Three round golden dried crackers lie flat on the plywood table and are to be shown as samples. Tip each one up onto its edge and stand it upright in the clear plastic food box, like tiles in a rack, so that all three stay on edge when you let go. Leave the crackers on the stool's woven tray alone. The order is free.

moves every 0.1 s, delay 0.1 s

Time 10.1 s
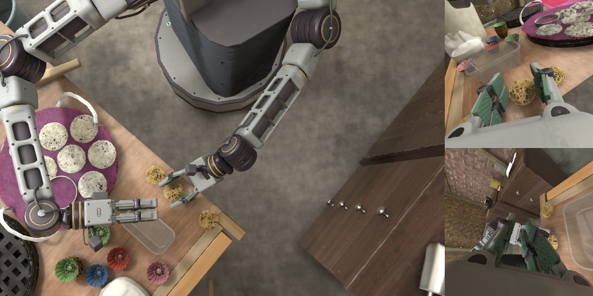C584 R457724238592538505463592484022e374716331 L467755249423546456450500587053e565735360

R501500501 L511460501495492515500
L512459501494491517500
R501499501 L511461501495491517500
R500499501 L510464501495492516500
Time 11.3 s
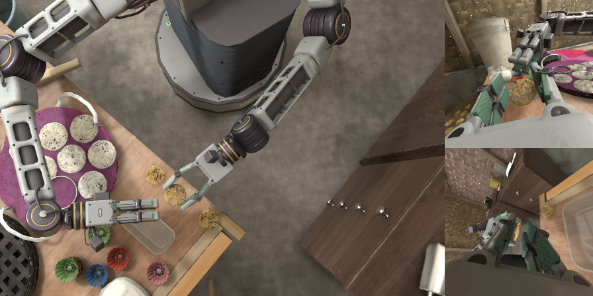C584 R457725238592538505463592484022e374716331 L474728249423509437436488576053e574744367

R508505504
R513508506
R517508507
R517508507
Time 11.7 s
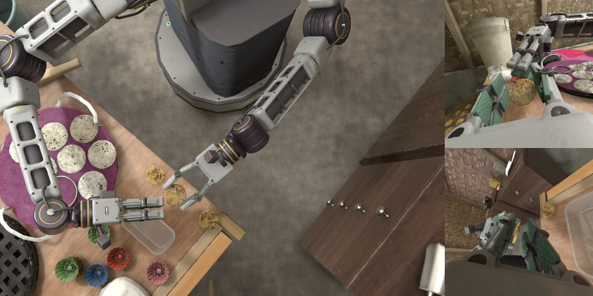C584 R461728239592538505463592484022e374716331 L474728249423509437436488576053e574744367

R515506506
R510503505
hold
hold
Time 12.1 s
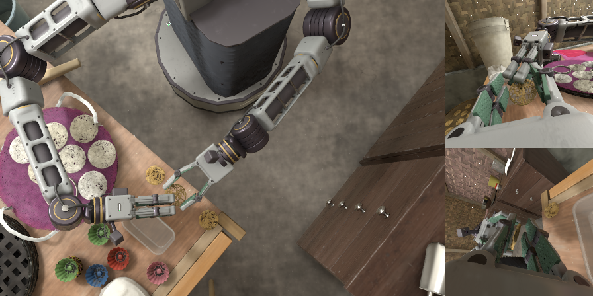C584 R466731241592538505463592484022e374716331 L474728249423509437436488576053e574744367

R500498502
R500498502500500500485
hold
hold
hold
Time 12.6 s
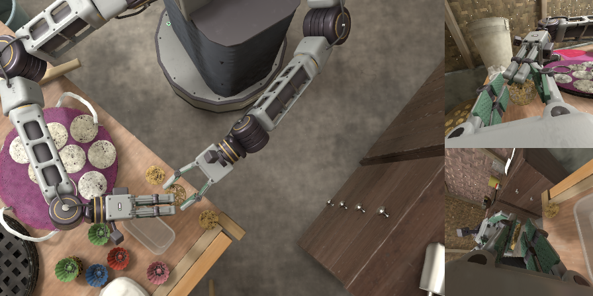C584 R466731241592538505463592484014e374717331 L474728249423509437436488576053e574744367

L500498502500500500523
hold
hold
hold
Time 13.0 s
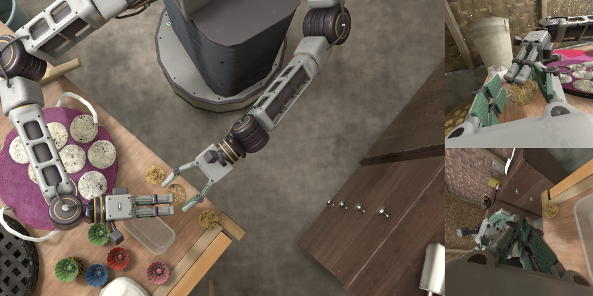C584 R466731241592538505463592484006e374717331 L474728249423509437436488576073e574744366

L502499502
R497497500 L506501506
R493495499500501501500 L511504511
R490494498500503503500 L515506516500500499500
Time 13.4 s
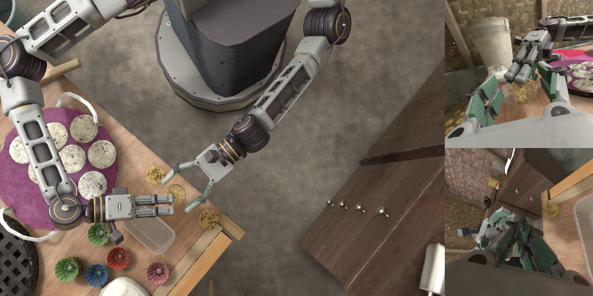C584 R466731240592538505463592484006e374717331 L475728249423509437436488576076e575745367

R489495497499506506500 L515505517500500498500
R490498497499509510500 L511502513501500497500
R492499497498512514500 L506499508502500496500
R493500496498514515500 L504498506502501495500
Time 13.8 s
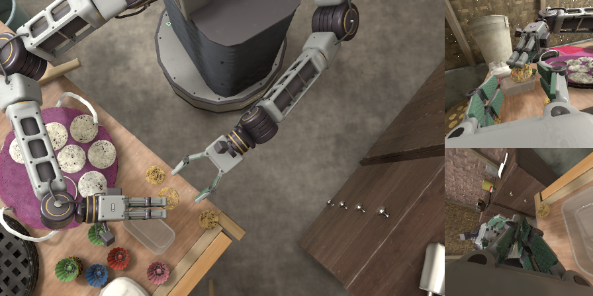C584 R461730239589545497455588486006e373718333 L480731255424512436435489575076e582748371

R493500496498514515500 L504497507502501495500
R493501496498514515500 L505498506502500496500
R493501497498514515500 L505498506502500496500
R493501497498514515500 L504498506501501496500
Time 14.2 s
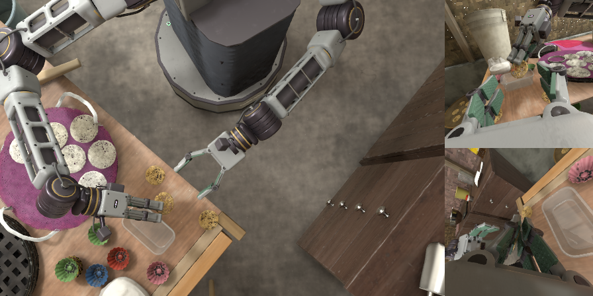C584 R458730236575562479435576494006e371718336 L482731257424518437435491575076e585746371

R493500497498514515500 L504497507501501495500
R493500497498514515500 L504498507502500495500
R493500497498514515500 L504498507502500495500
R493501497498514515500 L505498506502501496500
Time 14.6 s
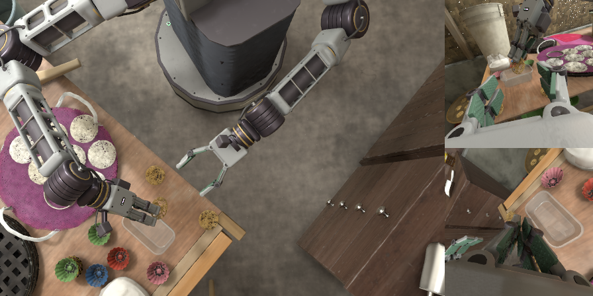C584 R455731234555575464421561507006e371716337 L484730259426525438435493576076e588744370

R492500496498514515500 L505497506502501496500
R492500497498514515500 L504498506502500496500
R492500497498515516500 L503498507502500495500
R493500497498515516500 L504498506502500495500
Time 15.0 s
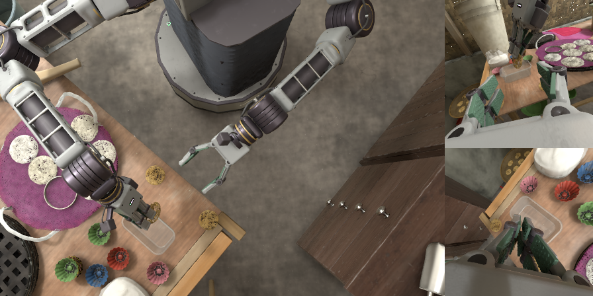C584 R452732232530583453413544522006e371711333 L486730261427531439435495576076e590742370

R493499497498514515500 L505497506501501496500
R492500497498514515500 L505498506502501496500
R492499498498514515500 L505498507502500495500
R493499498498514515500 L504497506502500495500
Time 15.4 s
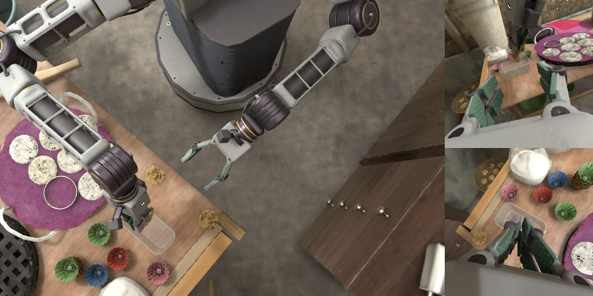C584 R448733231501585447412525539006e374704327 L487730263429537441435497576076e592739370

R493499498498514515500 L504498506502500496500
R493499497498513515500 L504497506502501496500
R493500498498512514500 L504497506501501496500
R494498499498510511500 L503497505501500497500
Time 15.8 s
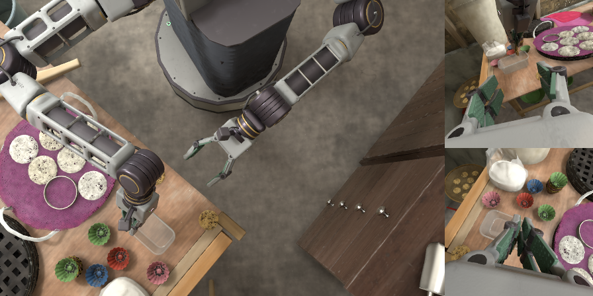C584 R445733229472580447417508556006e380695319 L489730265431544442435499576076e594736369

R496498500499508507500 L502499504501500498500
R498498500499504504500
R499499501500501502500 L501498502
R500498502
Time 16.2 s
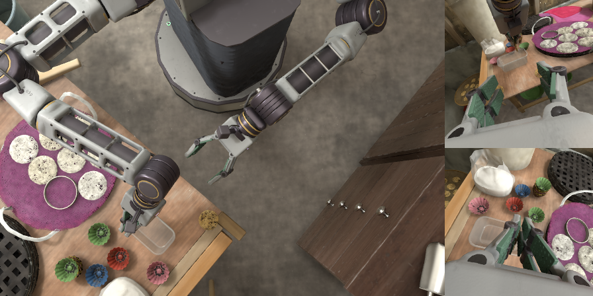C584 R444733228458575449424501565006e384689314 L490730266432547443436500576076e595735369

hold
hold
hold
R500502501
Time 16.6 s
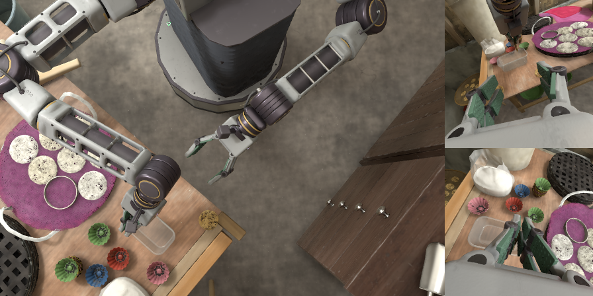C584 R443733228457575449424500564006e385689314 L490729267432547443436500576076e595735369

R500507501
R501515502
R501521502
R501526501e502497498
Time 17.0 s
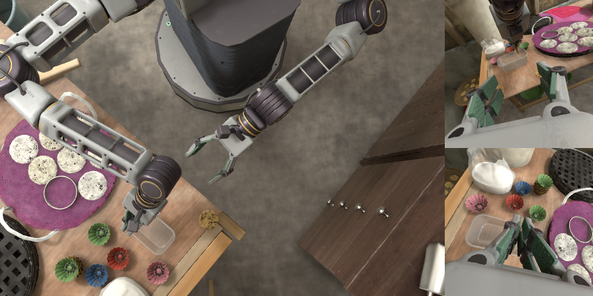C584 R444738228457575450424500565006e385690314 L490729266432547443436500576076e595735369

R500528501e503497497
R500521501e503499497
R501515502
R501507501
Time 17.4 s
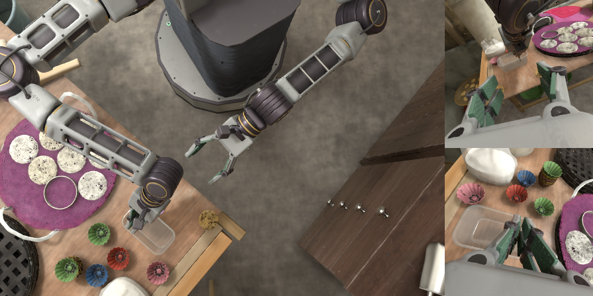C584 R444749228457575449424500564006e385690313 L490730266432547443436500576076e595735369

R500502501
R500500501
hold
hold
R500500501500500500511
